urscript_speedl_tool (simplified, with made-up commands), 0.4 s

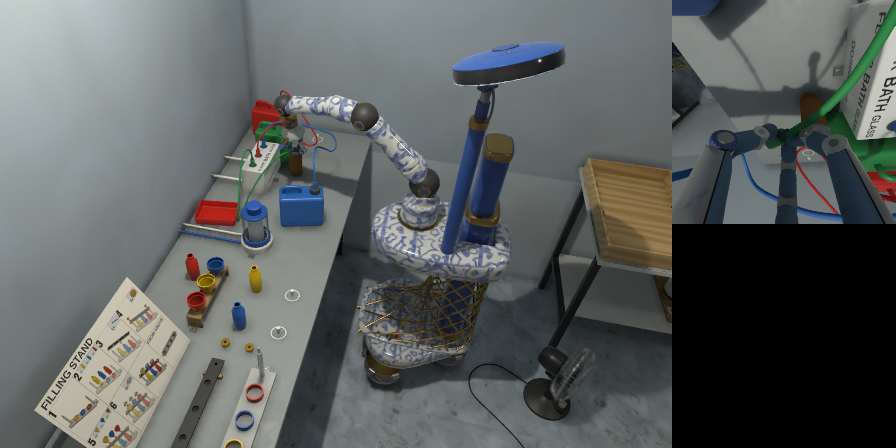R -113 1219 1763, 19 95 25, -58 -10 81, 8, tips 0 -17 145, 6 7 143, -4 9 143. Base. Camera 1415, 2 68 74, 100 -3 0

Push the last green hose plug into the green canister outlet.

speedl(in_tool([-0.019, 0.074, -0.147, -0.18, 0.69, 0.40]), a=5)
rq_move(195)
set_thumb([0.000, -0.008, 0.012])
set_index([0.006, 0.005, 0.016])
set_middle([-0.006, 0.004, 0.016])
set_base([0.000, 0.000, 0.000])
